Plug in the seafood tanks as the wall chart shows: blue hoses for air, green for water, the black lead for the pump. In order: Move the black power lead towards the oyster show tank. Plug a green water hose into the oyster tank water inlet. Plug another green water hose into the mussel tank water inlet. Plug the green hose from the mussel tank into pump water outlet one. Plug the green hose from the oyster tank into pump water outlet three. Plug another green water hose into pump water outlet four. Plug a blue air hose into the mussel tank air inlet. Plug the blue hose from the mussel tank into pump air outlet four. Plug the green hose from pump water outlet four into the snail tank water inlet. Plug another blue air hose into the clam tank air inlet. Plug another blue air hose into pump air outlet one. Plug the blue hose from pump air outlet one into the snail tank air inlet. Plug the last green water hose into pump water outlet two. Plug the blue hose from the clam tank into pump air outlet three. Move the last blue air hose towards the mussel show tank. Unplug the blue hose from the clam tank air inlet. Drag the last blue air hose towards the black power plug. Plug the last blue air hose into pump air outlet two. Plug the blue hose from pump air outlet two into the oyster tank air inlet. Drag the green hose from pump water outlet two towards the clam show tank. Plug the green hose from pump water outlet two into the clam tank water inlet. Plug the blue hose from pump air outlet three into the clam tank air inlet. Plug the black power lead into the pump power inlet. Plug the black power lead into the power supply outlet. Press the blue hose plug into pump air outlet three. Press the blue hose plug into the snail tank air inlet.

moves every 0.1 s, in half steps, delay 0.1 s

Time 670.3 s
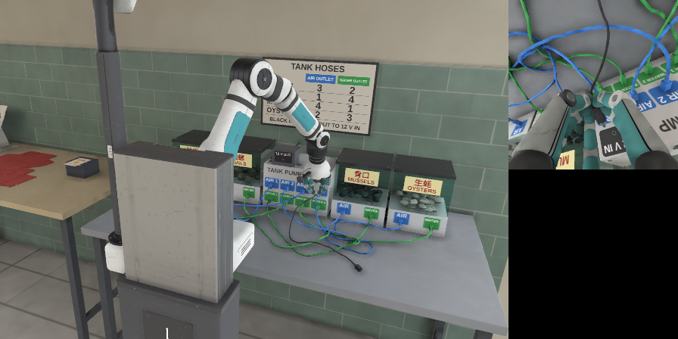C520 R567653609511595529516470594011t500488645i509497644m512509646r488506645l493496644e500536532

R532490433495512506500
R546494421492520509500
R557500417491528511500
R567508417491532511500
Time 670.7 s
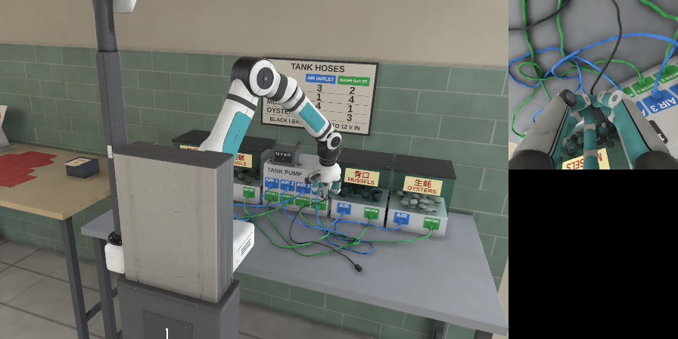C520 R575651594509597524529475592011t500488645i509497644m512509646r488506645l493496644e501535527

R574512418491534511500
R577512418491534511500
R575514420489534509500
R574516418488534508500
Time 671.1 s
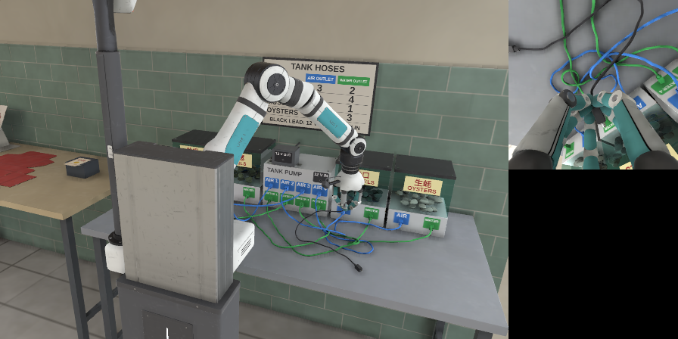C520 R591654576505599516553484583011t500488645i509497644m512509646r488506645l493496644e510538525

R571518421488534508500
R565526429489532507500
R558538437491530505500
R552548444491530505500
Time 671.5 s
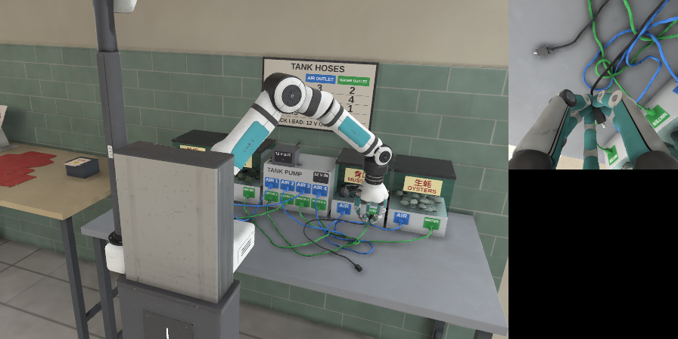C520 R606660559502600507573494568011t500488645i509497644m512509646r488506645l493496644e521545523

R545556449492528504500
R540558455493526502500
R538558461496526499500
R529556472498522499500
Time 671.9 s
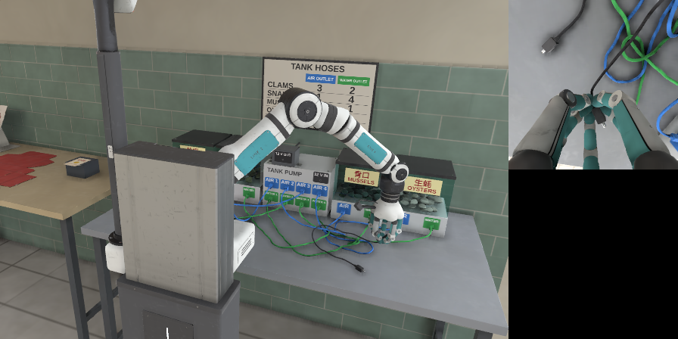C520 R616673549499600501586500552011t500488645i509497644m512509646r488506645l493496644e533555522

R520552483498516499500
R512544492498508499500
R507538498
R501526498
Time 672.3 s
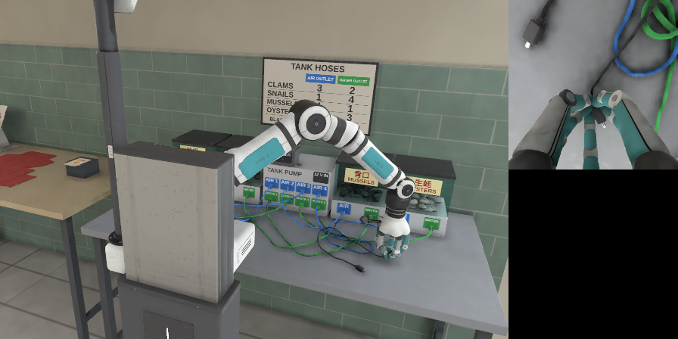C520 R621684545499600500590501543011t500488645i509497644m512509646r488506645l493496644e540563522

R500514500i484506489m484485486l515507489
R498504499t500506495i492503494m489491491r511494492l507504494
Rt500492499i508498500m499505498r502508499l491499500
R498500499t500482501i519494502m506514501r495517501l480495503
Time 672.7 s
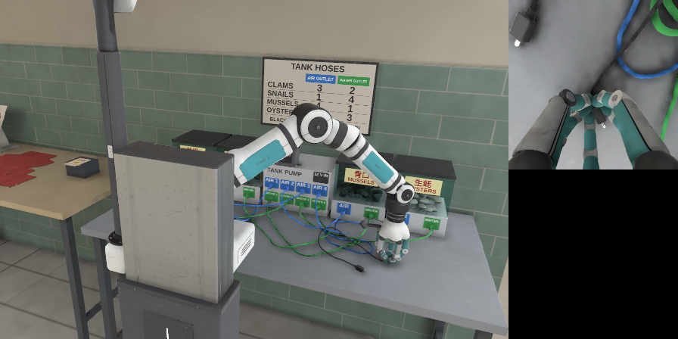C520 R621687545500600500590500543012t500488645i509496644m513509645r488506645l492496643e541565522

Rt500481502i521494504m507516502r494519502l479495504
Rt500483502m506515502r493517502
Rt500488501i507498501m504512501r494512501l492498501
Rt500493501m503509501r497506501l495498501
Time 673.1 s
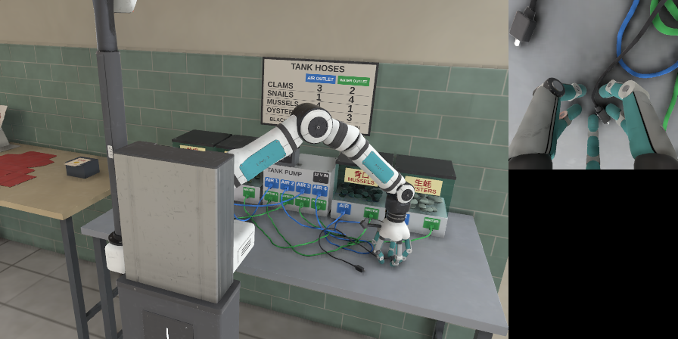C520 R621687545500600500590500543047t500468646i528491646m518524646r482525646l473491646e541565522

Rt500498500i499500500m500502500r500501500l499500500
Rt500509497i490503496m493490496r507490496l510503496
Rt500516495i481506492m488482492r512483492l518506492
Rt500517494i480507490m487480490r513481490l520506490
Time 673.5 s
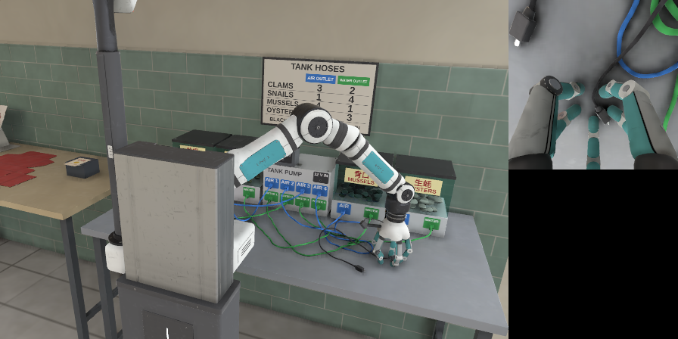C520 R621687545500600500590500543042t500469645i524492644m516524644r484523644l476492644e541565522

Rt500511496m491487493r509488494l514505493
Rt500491505i516495507m506512506r494512506l484495507
Rt500486507i523493510m508517508r493517508l478493510
R497496500t500485506i523492509m508518507r492518507l479493508
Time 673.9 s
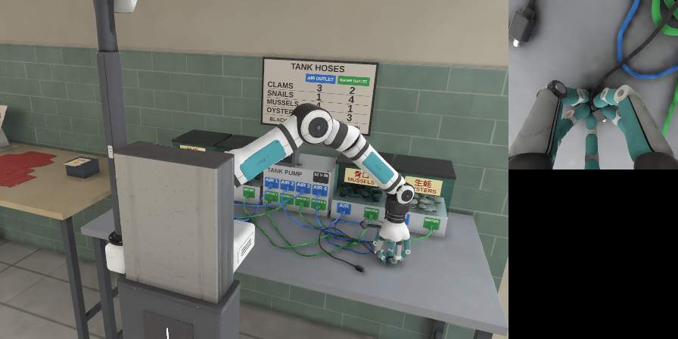C520 R621687545500600500590500543031t500475644i518495642m515518644r485518644l482494642e541565522

R494498500t500491503i508497502m505509503r496509503l492498502
Rt500495501i501499500l499500500
Ri498500499
Rt500499500m501501501
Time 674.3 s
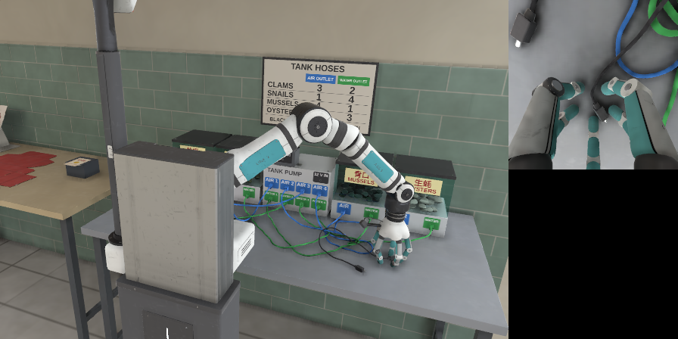C520 R621687545500600500590500543053t500465648i531490647m519528648r480528648l469490647e541565522

Rt500501500i498501500r500501501l501500500
Rt500506499i496501500m498496500r503496500l504501500
R498502499t500510499i493502500m495492499r505492499l507502500
Rt500512499i491503500m493490499r507490499l509503500
Rt500512500i490504500m493489499r507489499l511503500
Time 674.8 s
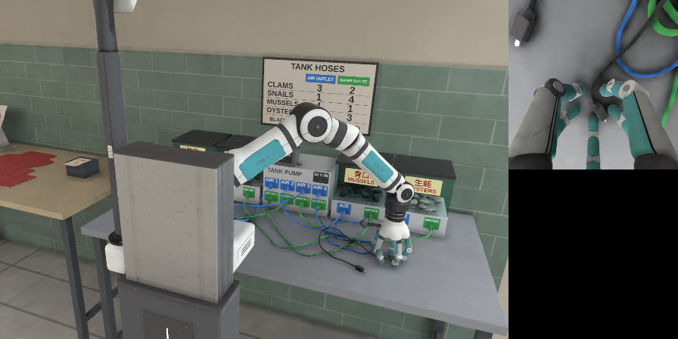C520 R621687545500600500590500543045t500470647i527491647m518525648r482525648l473491647e541565522

Rt500512500i489504500m493490500r507490500l511504500
Rt500505499i495502499m498497499r504496499l504501499
Rt500509496i488504494m491489494r509490494l511504494
Rt500514492i481506489m485482488r515483488l519506489
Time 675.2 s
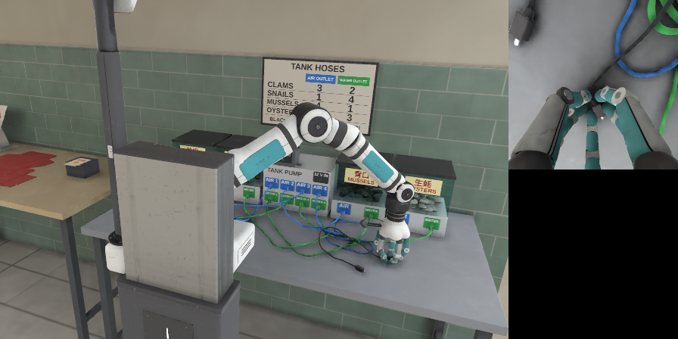C520 R621686546500600500590500543023t500483647i517495647m514517648r486515648l484495647e541565522

Rt500517491i478507486m482478485r518480485l522507487
Rr517485487l516505490
hold
Rm484484486
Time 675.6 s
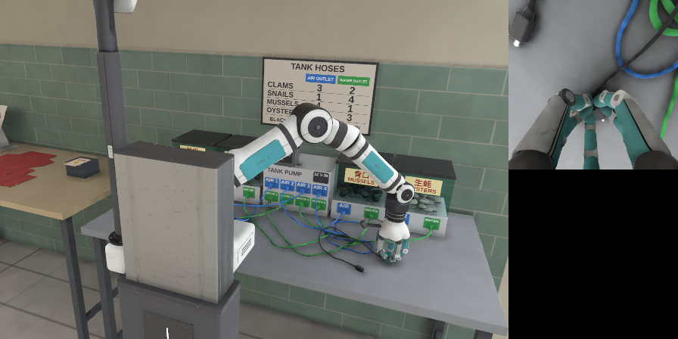C520 R621687545500600500590500543012t500489645i511498644m512511646r488507645l493497642e541565522

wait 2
R497490500
R497480500
R495458503501496498500
R488438511500490500500
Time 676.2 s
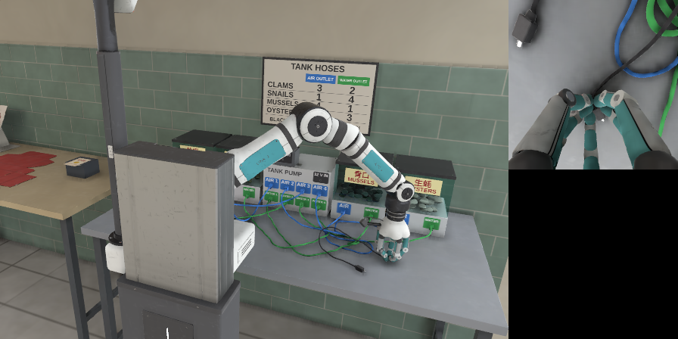C520 R621685546500600500590500543012t500489645i511498644m512511646r488507645l493497642e541564522

R475420526500482500500
R463414542500476500500
R446414552500472500500
R434420557500468500500
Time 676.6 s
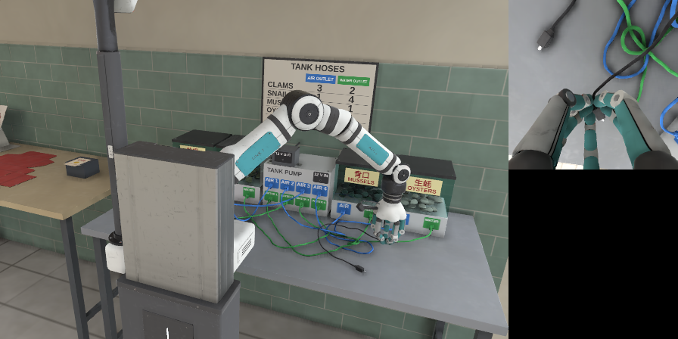C520 R616670551500600500584500554012t500489645i511498644m512511646r488507645l493497642e533555523

R427426559503466500500
R425432562506468500500
R422444565508468496500
R421458569511468496500
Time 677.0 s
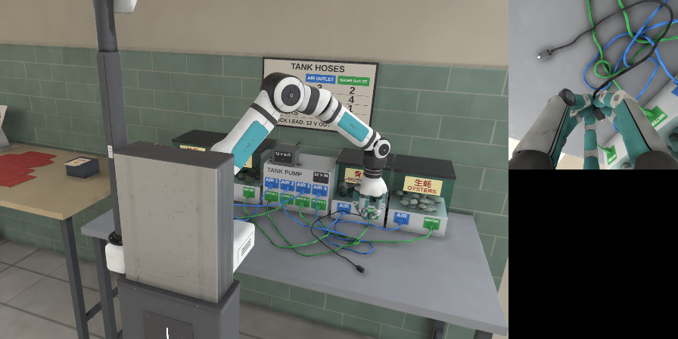C520 R601654565501600502569498573012t500489645i511498644m512511646r488507645l493497642e519543525

R420474574512470495500
R420482574514470493500
R419486575514470493500
R420486574513470490500
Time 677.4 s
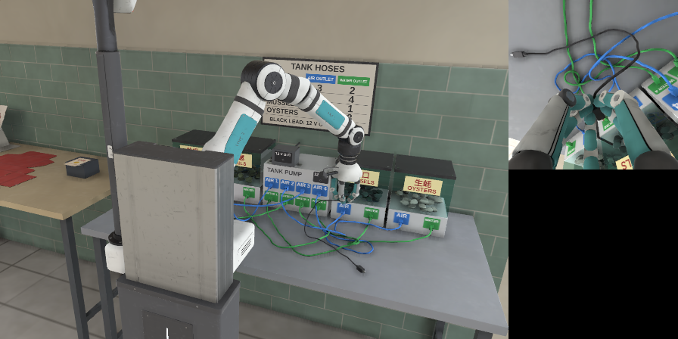C520 R584647581505599511549488586012t500489645i511498644m512511646r488507645l493497642e506536525

R423488574513470490500
R428492570512472492500
R449504561511476491500
R471516554509480492500
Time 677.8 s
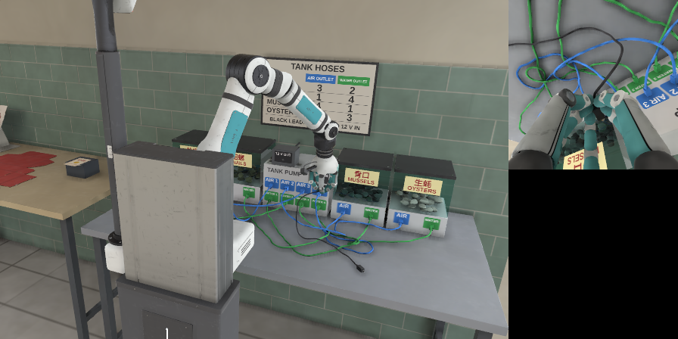C520 R568645598508597521528477593012t500489645i511498644m512511646r488507645l493497642e497533526

R491528542507486495500
R506532534505492497500
R509526523504496498500
R507516514504500498500
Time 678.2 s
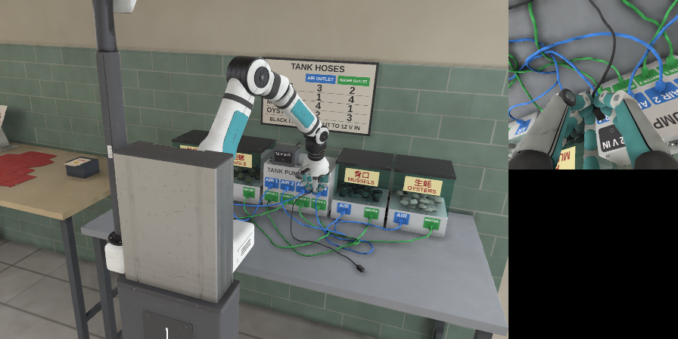C520 R565651609510596527516472595012t500489645i511498644m512511646r488507645l493497642e499535531

hold
R500500500
hold
hold
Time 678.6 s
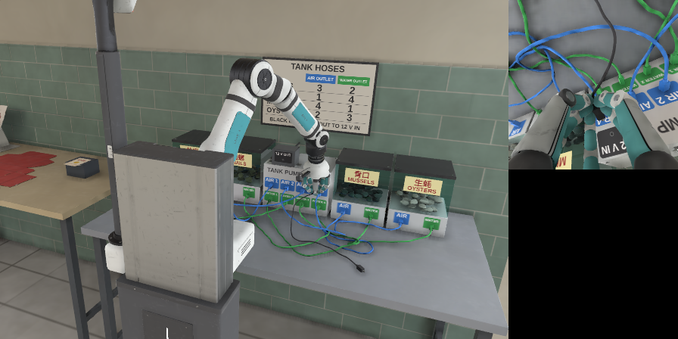C520 R566653611511595528516470594012t500489645i511498644m512511646r488507645l493497642e500536532

hold
hold
R500500497
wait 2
R500498497
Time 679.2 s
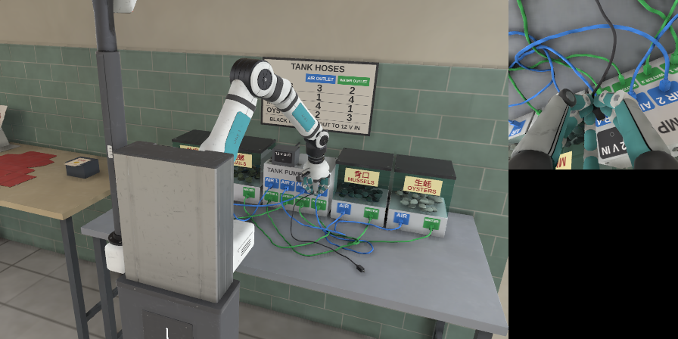C520 R566653611511595528516470594012t500489645i511498644m512511646r488507645l493497642e500536533

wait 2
R507490519506500500500
R516482540510500498500
R516486540
R513492532
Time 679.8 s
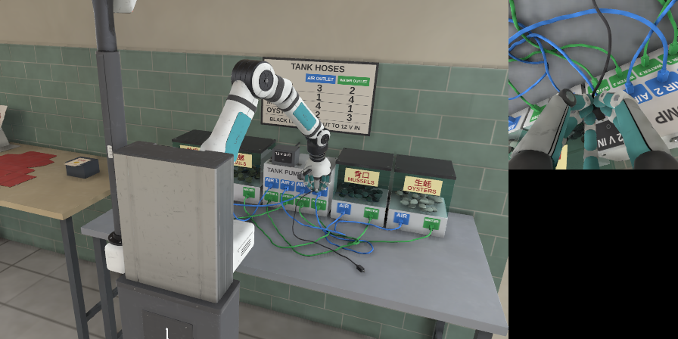C520 R568651617512594532516466593012t500489645i511498644m512511646r488507645l493497642e501537534

R508498522
R507498514
R503500505
R500498500
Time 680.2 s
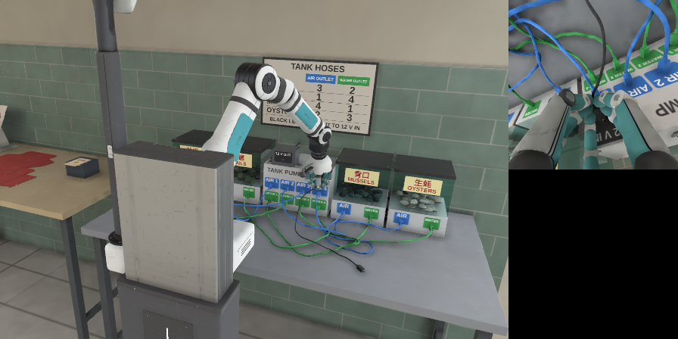C520 R570651621512594532516466593012t500489645i511498644m512511646r488507645l493497642e503539537

hold
hold
R500500503
R504500508
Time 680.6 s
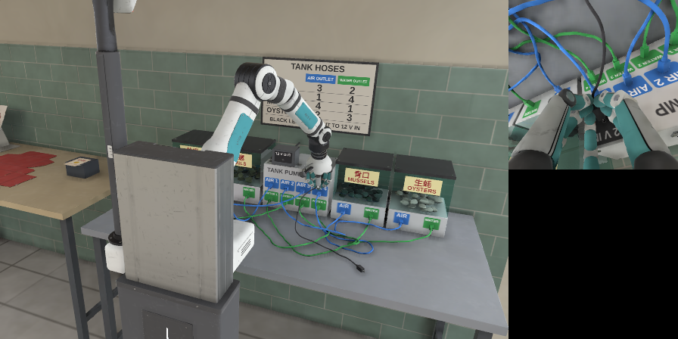C520 R570651621512594532516466593012t500489645i511498644m512511646r488507645l493497642e503539537

R504500511
R504500508
hold
R500498503m484484486l514506490
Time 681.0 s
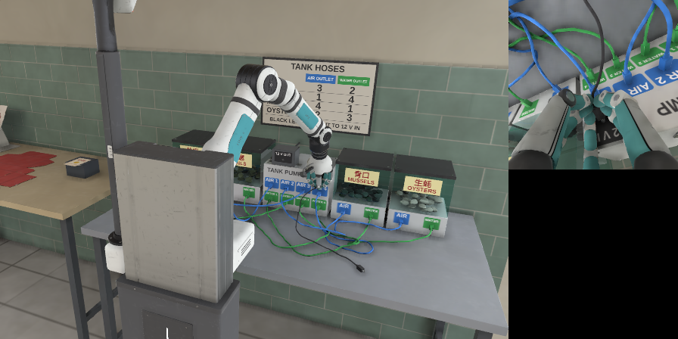C520 R571652623512594532516466593012t500488645i511498644m512511646r488507645l493496642e504541538

hold
hold
R502490501503500500500
R500486500504500498500
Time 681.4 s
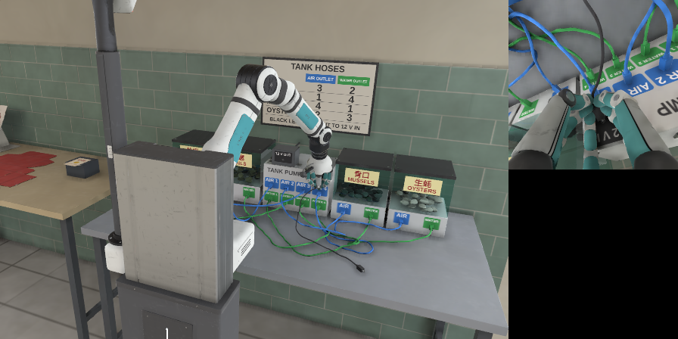C520 R571652623512594532516466593012t500488645i511498644m512510646r488507645l493496642e504541539

R500482500
R502478501504500498500
R502476504507500498500
R502476504508500496500
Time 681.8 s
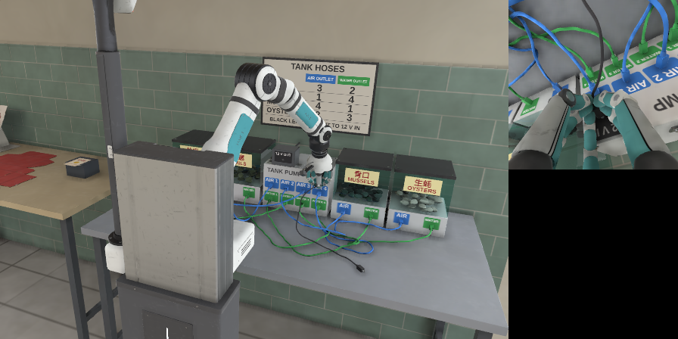C520 R571650623512593534515465592011t500489645i511498644m513510646r488506645l494495642e503540537

R503482505508502496500
R505488509508502496500
hold
hold
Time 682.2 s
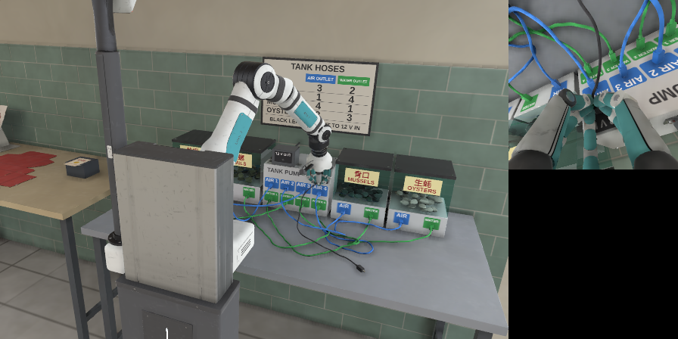C520 R570648623514592537515461591011t500489645i511498644m513510646r489505644l495495642e502539536

R504490508508500496500
R505490509512500495500
R507490511512500495500
R508490515512500495500
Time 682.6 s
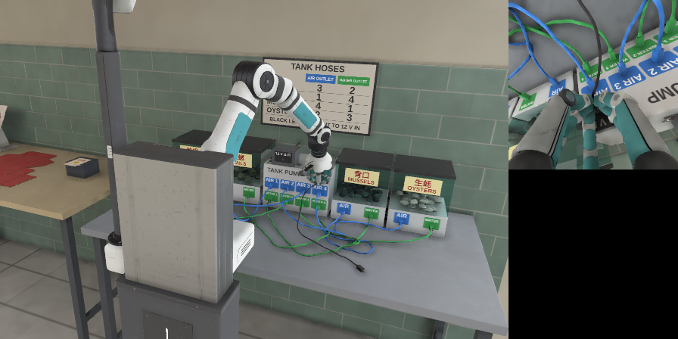C520 R570647623515590541515457589011t500489645i511498644m513510646r489505644l495495642e502538535

R509490521
R509492523
R510494522t500513493i484505491m485487489r514492491l509509493
R510498519t500511495i490503494m488493493r512496494l506507496
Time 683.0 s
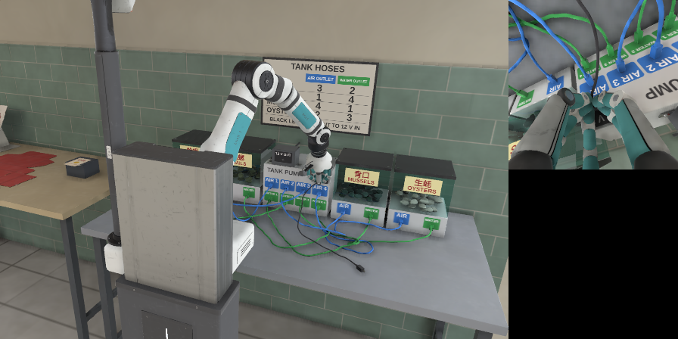C520 R571647625516589543514454588010t500486646i510498644m511507645r489503644l495493642e501538535

Rt500512494i488503493m488492492r512495493l507508495
Rt500513493i487504492m487491491r513494492l508509494
R507496514m488490491r512493492l509507493
R503496505t500506495i495502495m493497495r507500496l501504497
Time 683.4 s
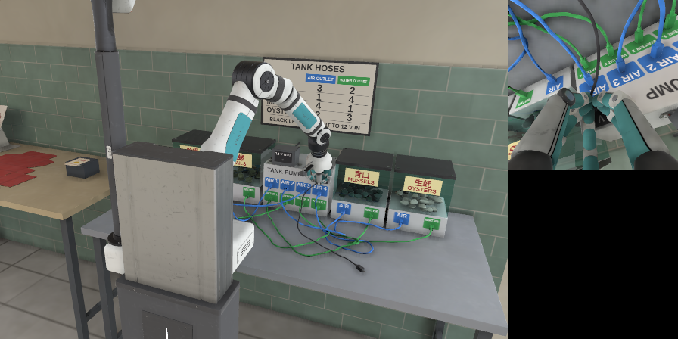C520 R571647625516589543514454588010t500485647i510497644m512506645r489503644l495493642e502538535

R500496497t500492499i511497501m503510500r498513501l485499502
R500496494t500482500i521493502m510519502r491522503l475495504
R498496490t500481501i524492504m510520503r490523504l473495505
R494494485t500486501i516495503m506515502r490520504l483497503
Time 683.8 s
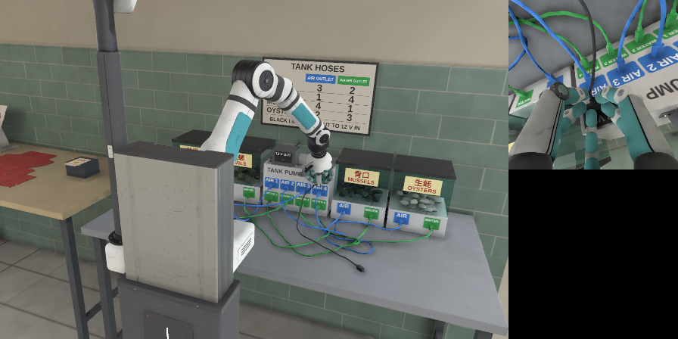C520 R571647624516588544514454587030t500473646i522493645m517518645r487513643l479491645e501537534

R496488483t500496500i507498501m502507501r491519503
R496484483496500502500m500502500r493516502l498501500
R494480482489500504500r497508501
R490468481481500507500r501498500
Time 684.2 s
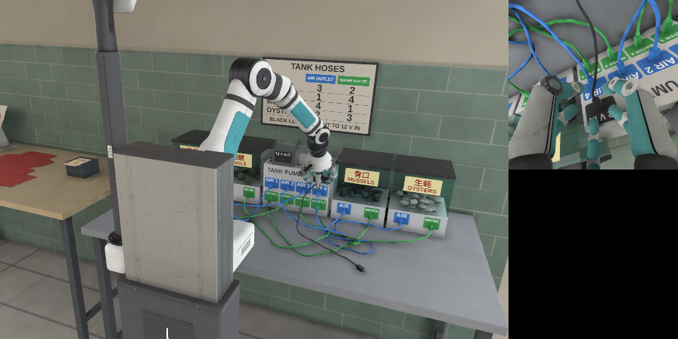C520 R570645621516588544514454588056t500465646i533490647m520527647r478532647l468489647e499536532

R487458481477500509500r503494500
R489460485478500508500
R491470489482500506500
R495482493
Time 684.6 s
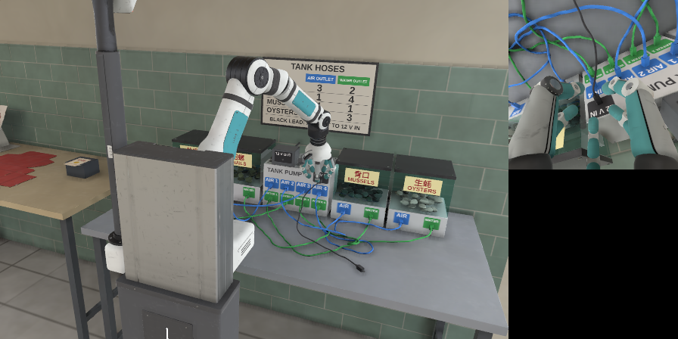C520 R567637617511595529516470594053t500466646i533490647m520527647r480529647l468490646e498535531

hold
R500498497
hold
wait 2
R502502486499500502500
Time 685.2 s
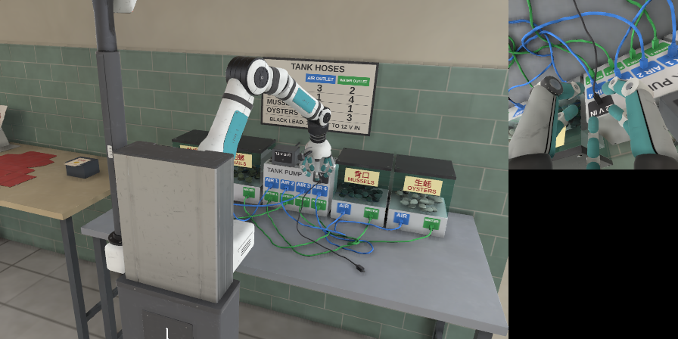C520 R567636617510596526517472595052t500466646i533490647m520527647r480528647l468490646e497535532

R506506468499504502500
R513512443498516506500
R520518423497532510500
R526524412496552515500
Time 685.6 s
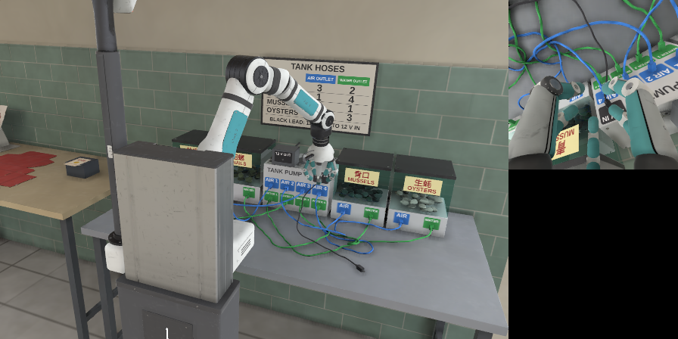C520 R569638608509597524525475593052t500466646i533490647m520527647r480528647l468490646e497534529

R527530408496568517500
R530536405496578520500
R531538404495582519500
R530538405494584516500
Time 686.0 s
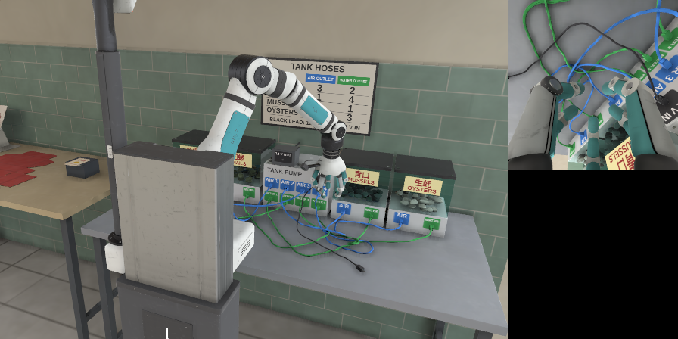C520 R575646588506598517572484567052t500466646i533490647m520527647r480528647l468490646e499533525

R530538405493584515500
R530538405494584513500
R530538405493582512500
R530540411491580511500
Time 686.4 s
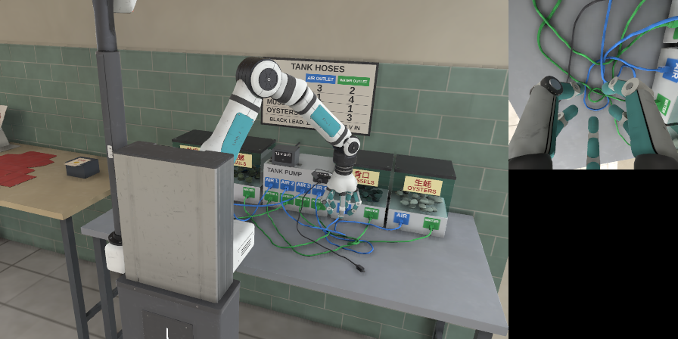C520 R581654567503599510599496511052t500466646i533490647m520527647r480528647l468490646e505534521

R527546418491580508500
R523552428492576506500
R519556440493570505500
R517556446493564502500
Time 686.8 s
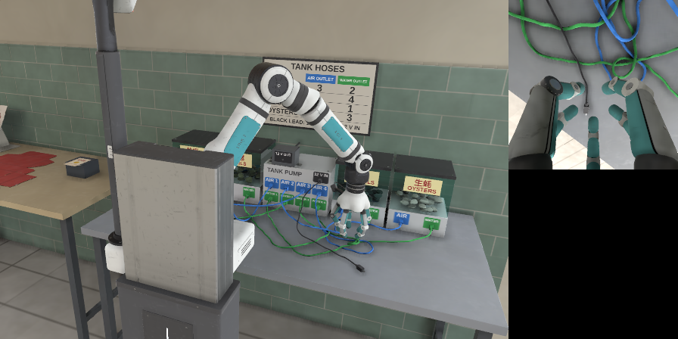C520 R587665550500600503589501454052t500466646i533490647m520527647r480528647l468490646e512538519

R513550453494556500500
R510538466497542500500
R506524477498528499500
R502510488
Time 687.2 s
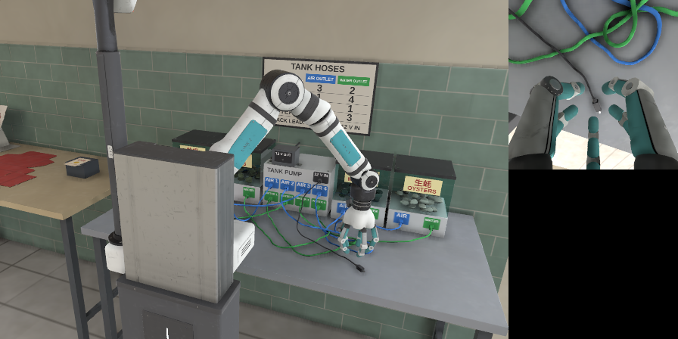C520 R590676541499600500566501424052t500466646i533490647m520527647r480528647l468490646e520542518

R498500496500504500500
hold
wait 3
R497498500
hold
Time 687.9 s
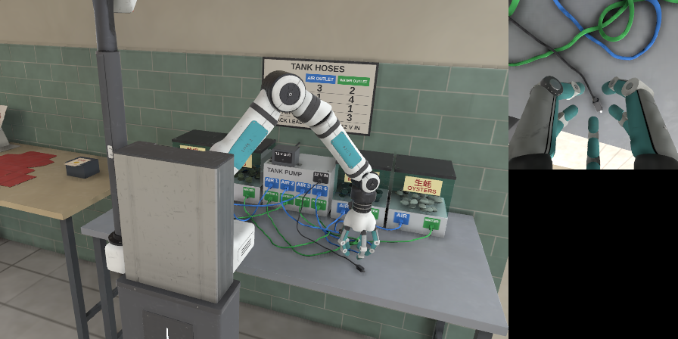C520 R590676540499600500563500422052t500466646i533490647m520527647r480528647l468490646e521543518

hold
hold
R498512490501498498500t500503500i496501500m498497500r502497500l503501500
R497526482t500504500i495501500m497496500r503496500l504501500
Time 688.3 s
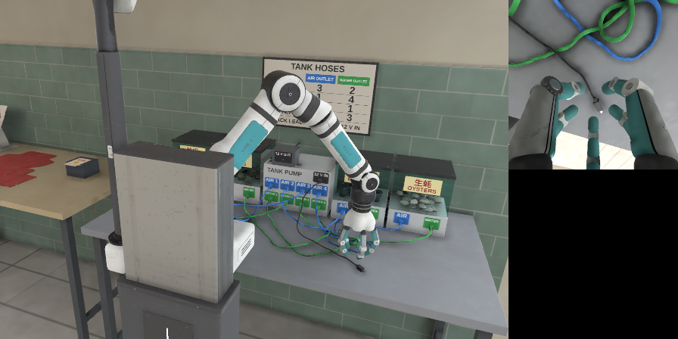C520 R590677540500600500563500422052t500466646i533490647m520527647r480528647l468490646e521543518

R497538479t500504500l504501500
R497544482498498499500t500501500i497501499m498498499r502497499l503501499
R496534489t500507498i490503496m494492496r506491496l510503496
R498520496t500499500i499500500m499500500r500499500l500500501
